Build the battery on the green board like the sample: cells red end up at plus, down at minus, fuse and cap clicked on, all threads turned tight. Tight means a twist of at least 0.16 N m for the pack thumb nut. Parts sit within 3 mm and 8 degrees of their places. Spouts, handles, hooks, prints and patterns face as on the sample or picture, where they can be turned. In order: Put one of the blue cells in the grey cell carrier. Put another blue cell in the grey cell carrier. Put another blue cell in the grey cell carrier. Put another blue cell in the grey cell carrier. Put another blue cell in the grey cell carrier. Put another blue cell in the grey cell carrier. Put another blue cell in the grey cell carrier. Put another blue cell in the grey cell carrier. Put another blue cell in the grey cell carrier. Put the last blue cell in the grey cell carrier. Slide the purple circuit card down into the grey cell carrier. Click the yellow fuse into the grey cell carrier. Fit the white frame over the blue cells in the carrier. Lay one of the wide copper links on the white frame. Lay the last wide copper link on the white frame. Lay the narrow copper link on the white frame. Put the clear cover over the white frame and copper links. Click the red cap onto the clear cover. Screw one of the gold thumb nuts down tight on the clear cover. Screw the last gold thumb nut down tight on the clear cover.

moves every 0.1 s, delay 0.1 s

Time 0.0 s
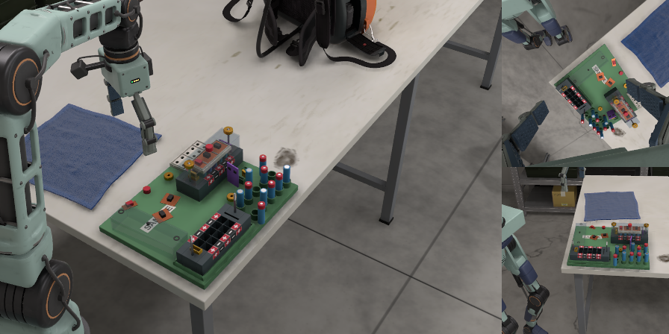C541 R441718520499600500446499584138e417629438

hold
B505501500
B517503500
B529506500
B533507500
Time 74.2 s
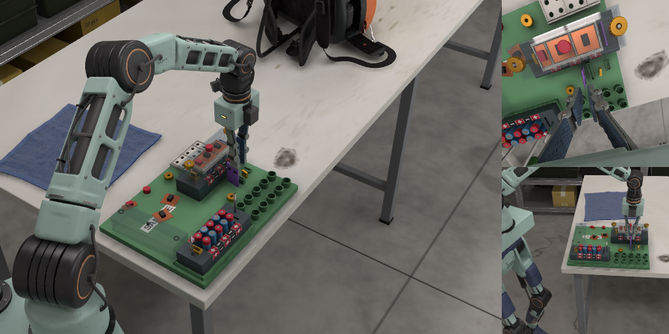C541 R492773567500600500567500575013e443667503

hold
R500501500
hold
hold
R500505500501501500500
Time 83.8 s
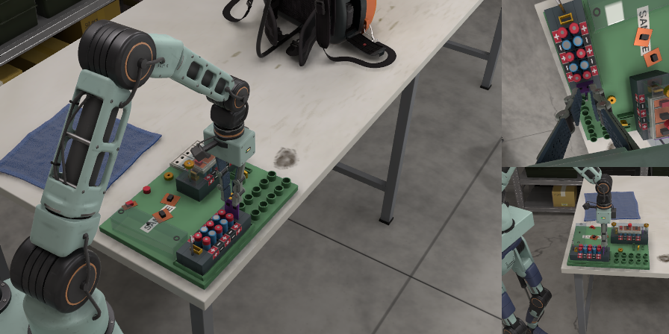C541 R488771532500600501418499557018e449645477

R499524498
R500522498
R500521498
R500519499
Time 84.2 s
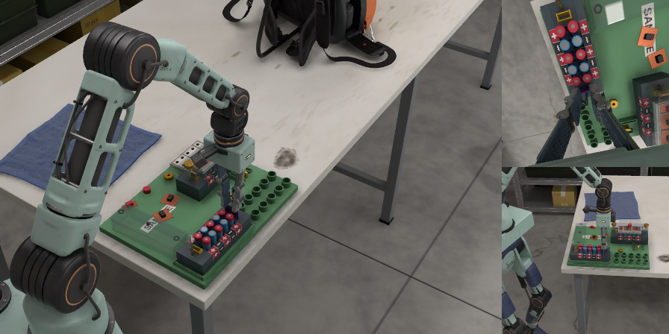C541 R488776532500600501418499557018e451647479

R500517499
hold
hold
R500506499
R500498499
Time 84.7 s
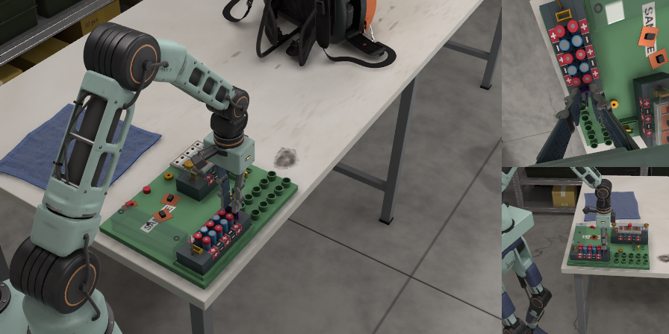C541 R488776532500600501418499557018e451647480

R500496499
hold
hold
hold
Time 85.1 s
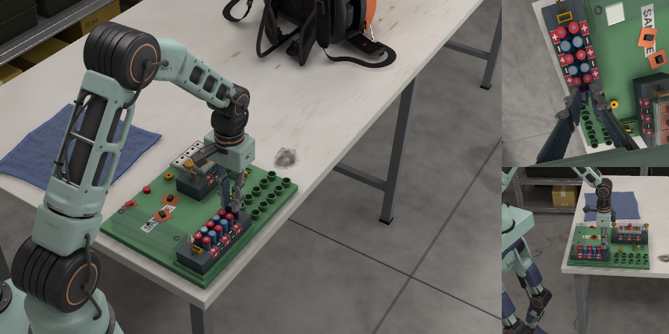C541 R488775532499600500418500557018e450646479

R500487499
R500476500500500500504e490490491
R501473503
R501478508500501500500
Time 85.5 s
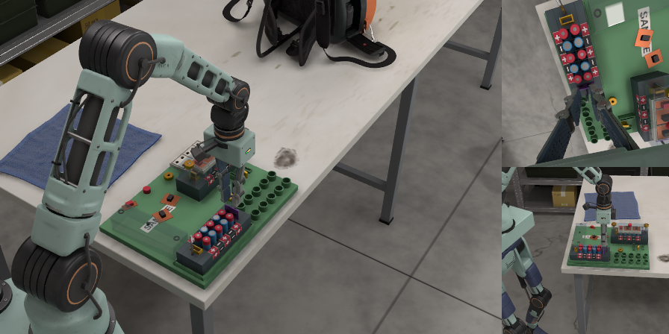C541 R488770532500600500418500557018e448644477

R503488520500503500500
R505498533500504500500
R507510543499505500500
R507518547500505500500
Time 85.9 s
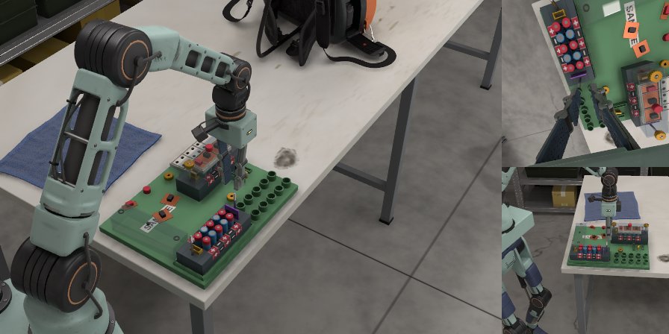C541 R489763540500600500420500560022e448646480

R507524549501505500500
R508526548501506499500
R508528549501506499500
R507528546501505499500
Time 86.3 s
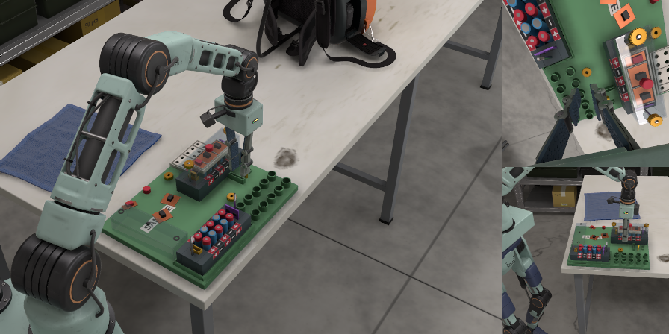C541 R493773561499600499425500566022e453662496

R505526535501504500500
R503522522501503500500
R501513510
hold
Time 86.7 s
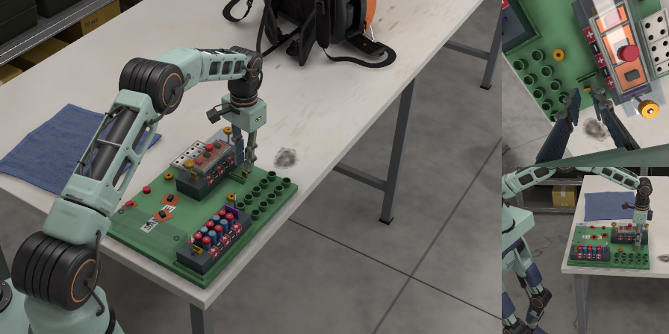C541 R495784576499600499430500571022e456680506

hold
hold
R501505500501503500500
R501510500501506500500
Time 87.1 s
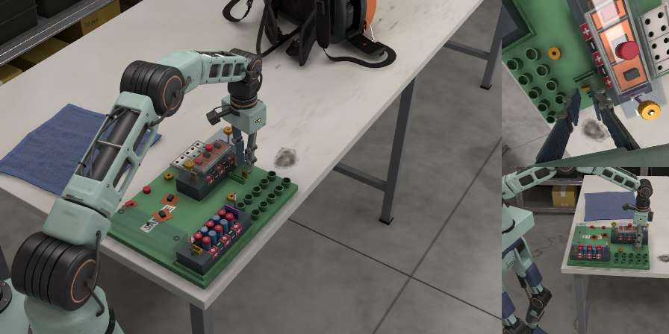C541 R495785577500600500430500571022e456681507

R501512500
R500511500
hold
R500502500
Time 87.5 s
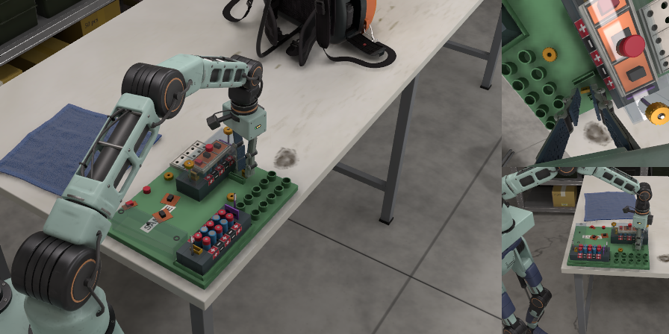C541 R496789577500600500434499575022e456683507

hold
R500501500500500500489
hold
hold
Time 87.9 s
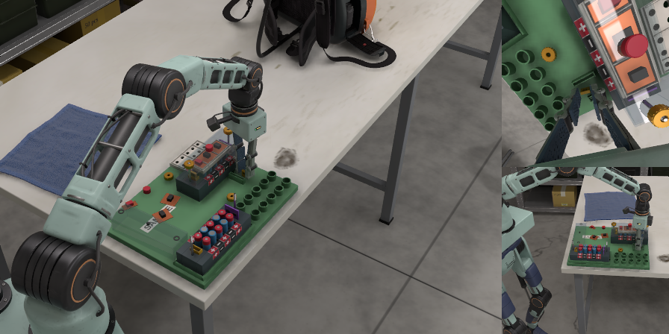C541 R496790577500600501434499575020e456683507

hold
hold
hold
R500500500500500500492
hold
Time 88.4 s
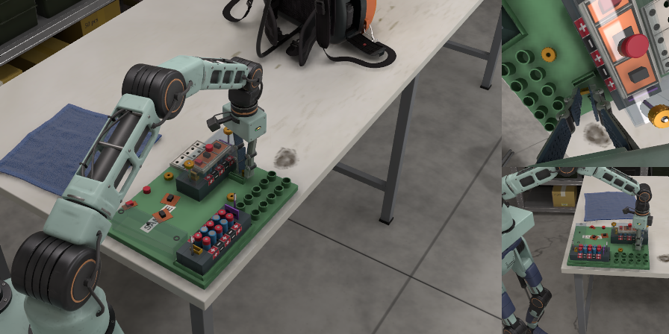C541 R496790577500600501434499575017e456683508

hold
R500491500
R499482499
R498475493
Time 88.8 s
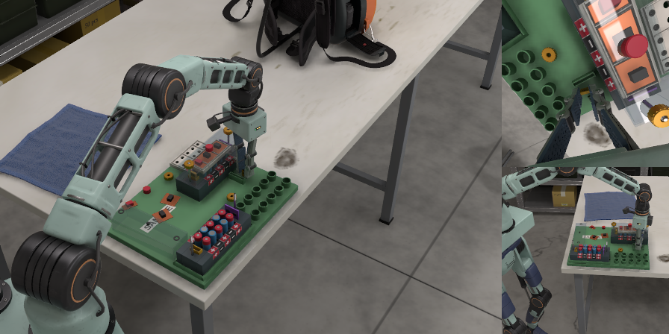C541 R496789577500600501434499575017e456682507

R497474485499499500500
R494472471499497500500
R491472459499496500500
R489472453500496500500
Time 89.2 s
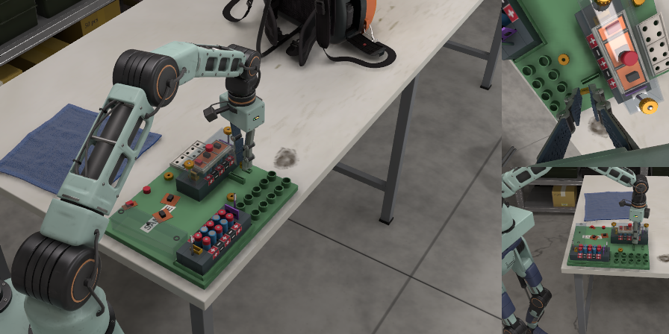C541 R494778570500600500432500574017e454670501

R488474452499496501500
R487478453499495501500
R486482454499495500500
R485488454499496500500
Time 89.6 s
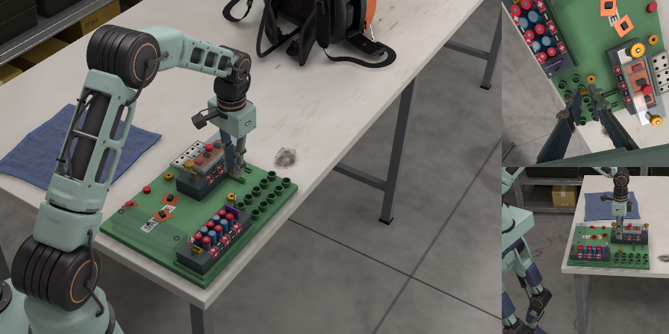C541 R489766550500600501427499569017e448650486

R484495454498496501500
R483501455498496501500
R482504456499496500500
R481506456499496500500
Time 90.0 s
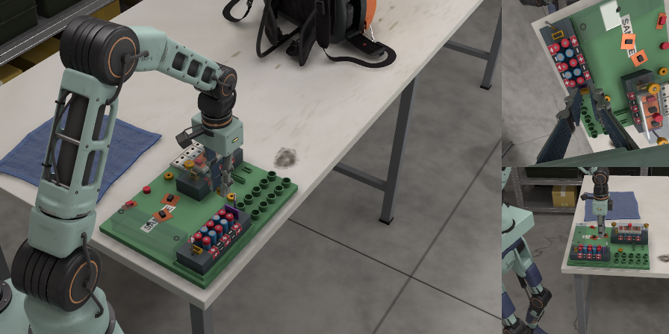C541 R481764530500600501423500564017e443640472

R480507456499496501500
R481510461499496501500
R483514466500496500500
R489518478
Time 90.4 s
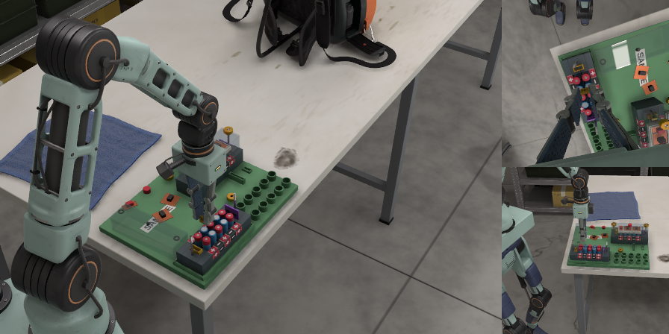C541 R473767511500600501419500559017e438634461

R495520490499499501500
R498514497
R500504499500500500500
R499500499
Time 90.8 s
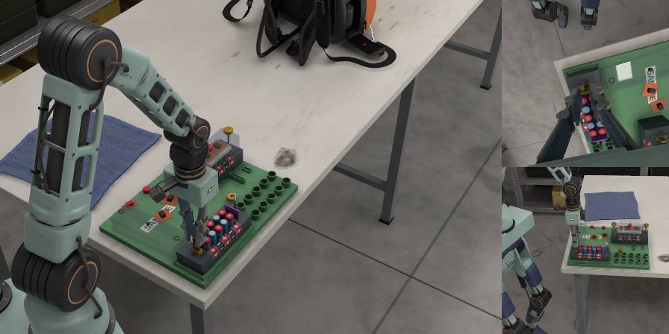C541 R470774505500600500418500557017e439634462

hold
R500501501
R501504500
R501508500
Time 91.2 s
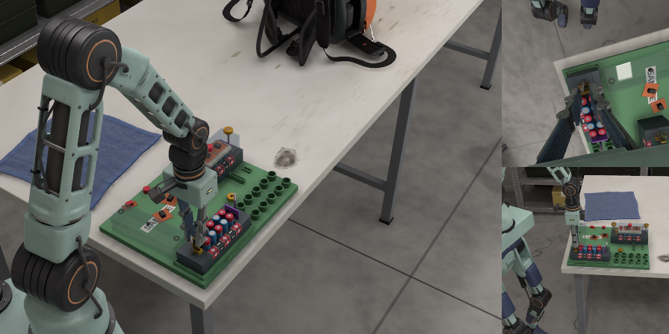C541 R469774505500600500418500557017e439634462

R500509500
R500507500
R500506500
R499505500
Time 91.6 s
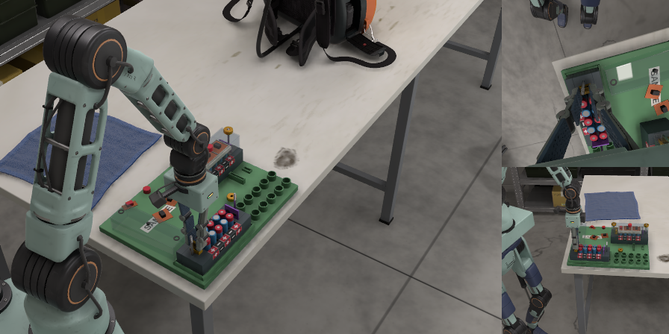C541 R470777505500600500418500557017e441635464

R499504500
hold
hold
hold
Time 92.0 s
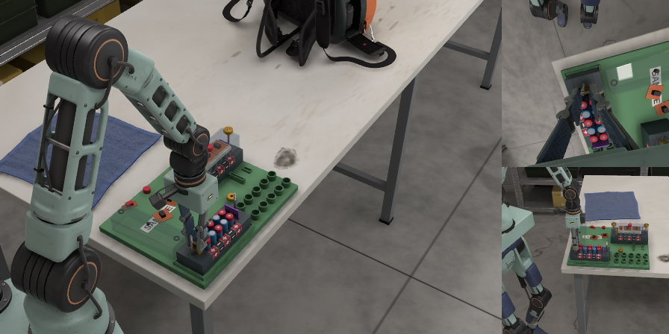C541 R470778505500600500418500557017e441636465

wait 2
R500507500
R499511500
R499513500
R499512500
hold
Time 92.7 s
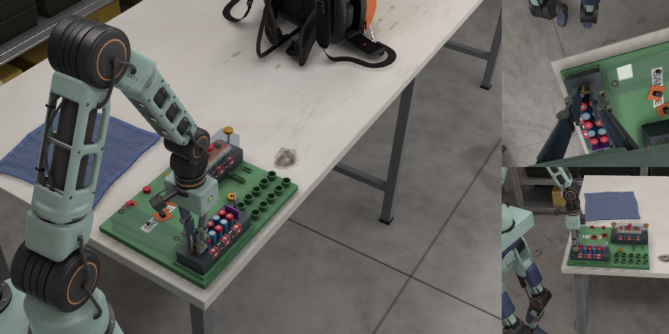C541 R470780505500600500418500557017e442636466

hold
R499506500
R499502500499500500510
R499501499499500500505
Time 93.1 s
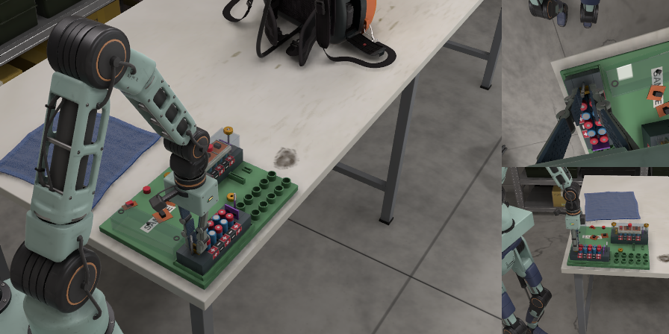C541 R470780505500600500418500557017e442636466

R500500500
hold
hold
hold
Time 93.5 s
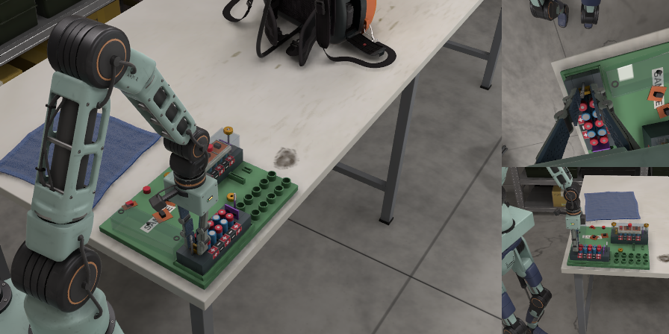C541 R469780505500600500418501557022e441636466

R500490500
R500481500500499500531
R500481502500497500500
R500487506500494500500
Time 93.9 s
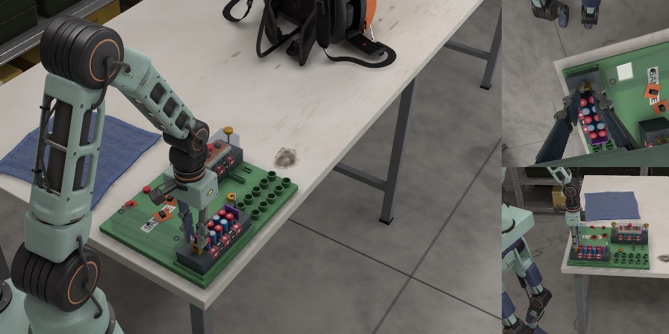C541 R469775505500600500417500556027e440635463

R500492513500489500500
R500494517500484500500
R500496519500481501500
R500497519500481501500
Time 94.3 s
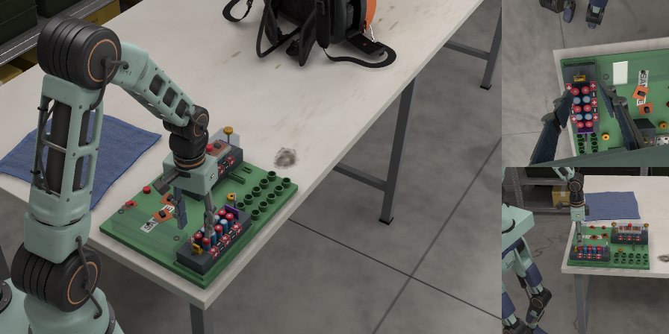C541 R469771511500600500408500539053e439634462

R500497520500481500500e501504509
R500497520500481500500
R500497519500481500500
R500497519501481500500
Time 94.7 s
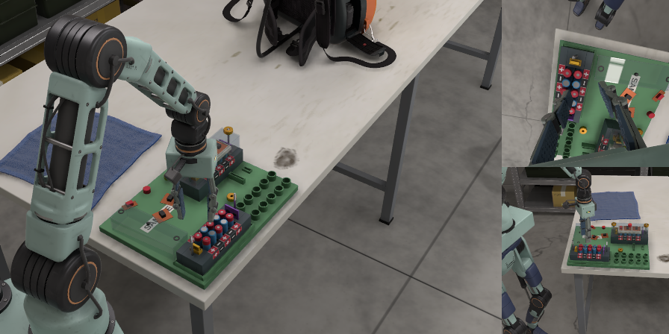C541 R469769519500600499401500511053e440636466

R499497519500481500500
R499497519500482500500
R499497520500481500500
R500498519500481500500
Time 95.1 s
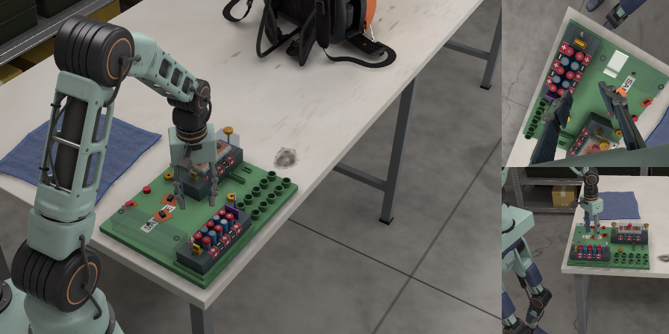C541 R469768528500600500402500482053e443638469

R499498519501481500500
R499497519501481500500
R499497519500482500500
R498498519500482500500
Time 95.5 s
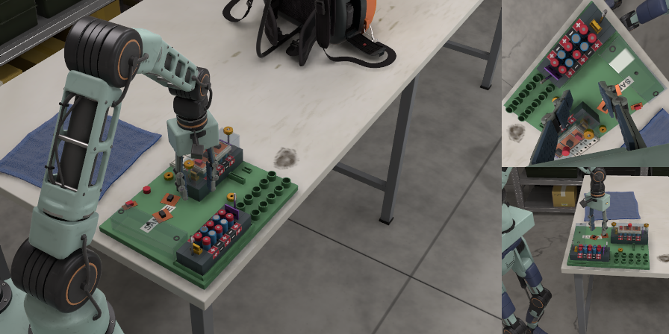C541 R469767536500600500411500454053e445641472

R499498519500481500500
R498497518500481500500
R498497519501482500500
R498498519501481500500
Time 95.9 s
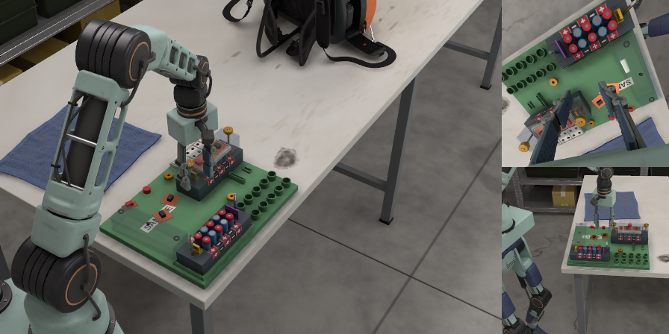C541 R468766544500600500428500431053e448644476

R499498519500481500500
R498498519500481500500
R497498520500481500500
R498499519500482500500
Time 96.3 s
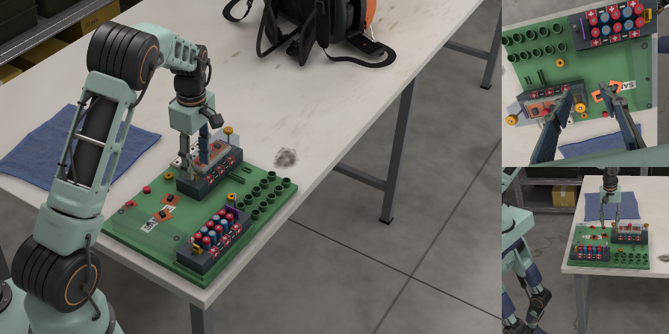C541 R467765553500600500451500413053e451647480

R498500519501481500500
R498500518501481500500
R497499519500481500500
R497500519500482500500
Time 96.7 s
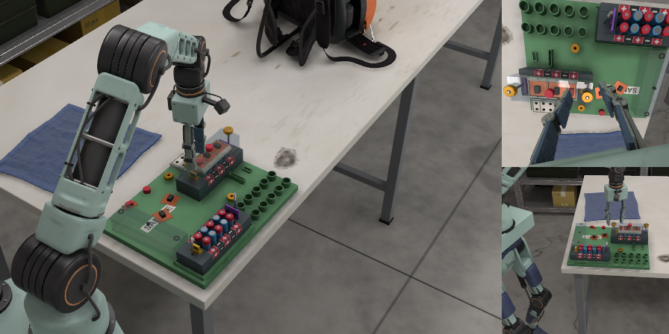C541 R467764561500600500478500402053e453652485

R497501519500482500500
R497500519500481500500
R496499519501481500500
R496500519501481500500
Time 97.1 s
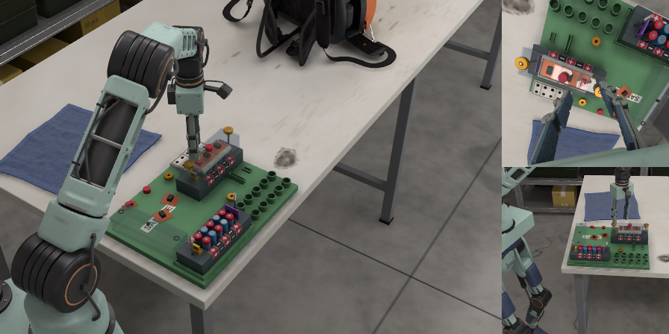C541 R465764570500600499507499400053e455658490

R497500518500481500500
R497500519500482500500
R497501519500482500500
R496501518500481500500
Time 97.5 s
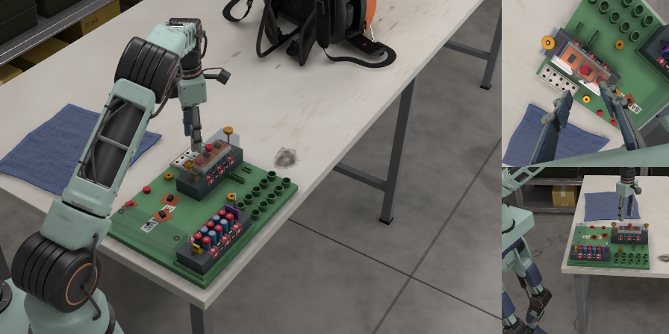C541 R464764578500600499535500406053e456664495

R496501519501481500500
R496501519501481500500
R496502518500481500500
R496504519500482500500
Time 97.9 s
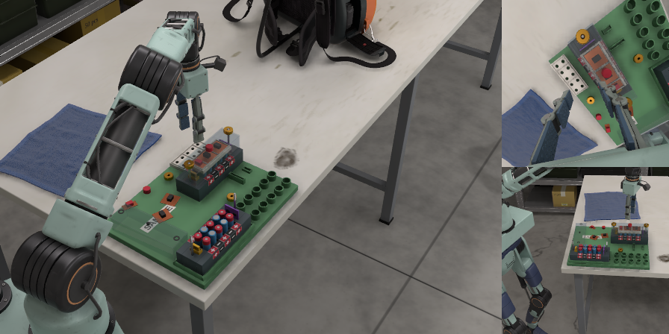C541 R462765586500600500561500420053e457671501

R496507519501482499500
R496510518501482500500
R496516513500486500500
R498523509500492500500
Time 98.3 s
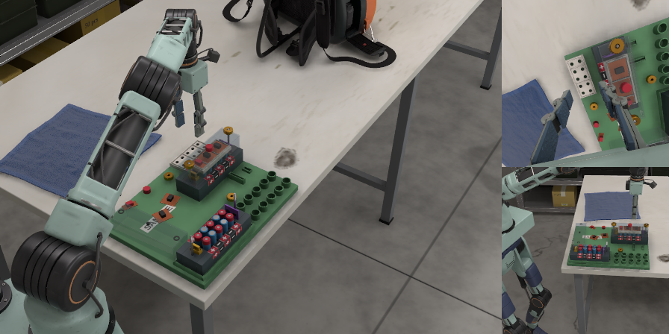C541 R461768594500600500580500440053e455681507

R500528504
R500530501
R499529500
R500525500
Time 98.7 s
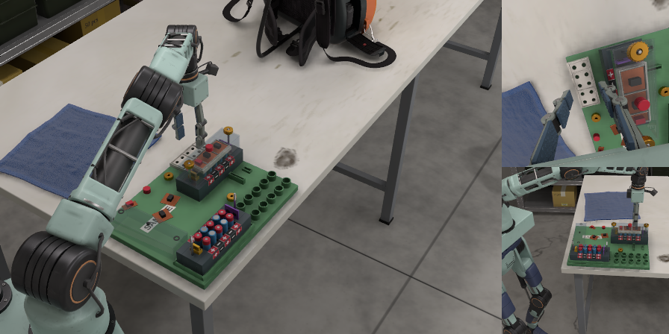C541 R460780595500600500582500443053e454689511

R500515500
hold
hold
hold
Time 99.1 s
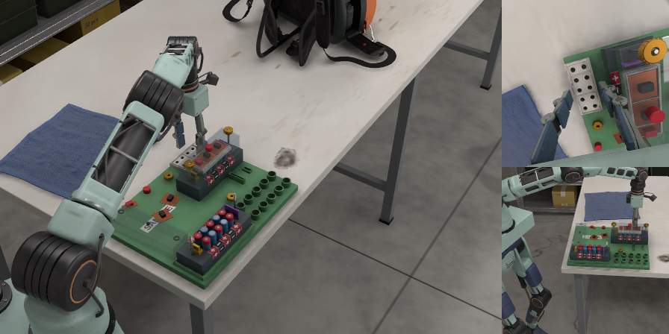C541 R460786595500600500582500443053e455692511

R499504501500499500500
R499509501
R499514501
R500515500
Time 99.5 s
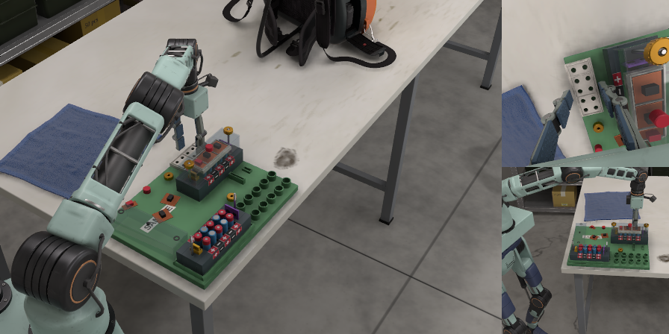C541 R460788596500600500583500444053e455693512

R500510500
hold
hold
R500500500500500500491
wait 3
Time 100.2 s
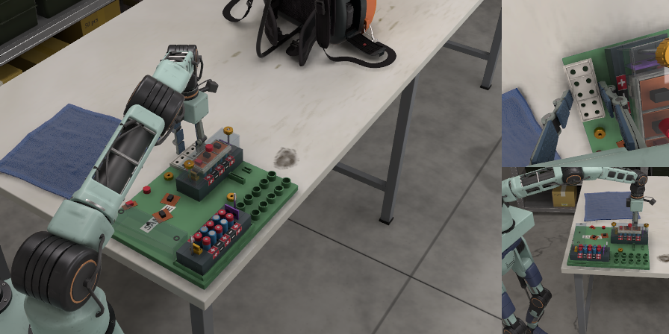C541 R460792596500600500583500444053e455695512

hold
hold
hold
hold
R500500500500500500494
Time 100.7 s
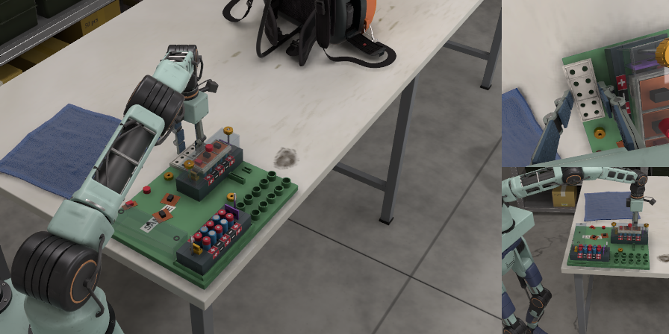C541 R460792596500600500583500444049e455695512

hold
hold
R500487500
R500473499
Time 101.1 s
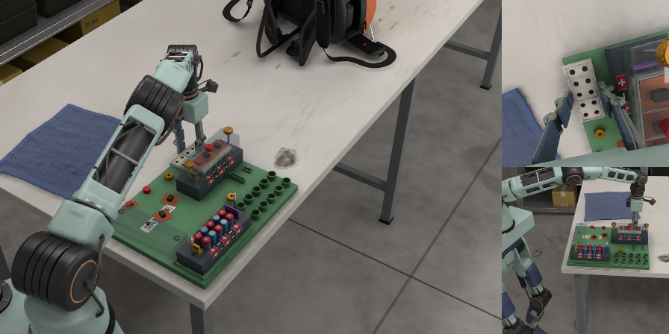C541 R460791596500600500583500444049e455695512

R501457497500502500500
R500449494500506500500
R500449490500512500500
R501455485500517500500
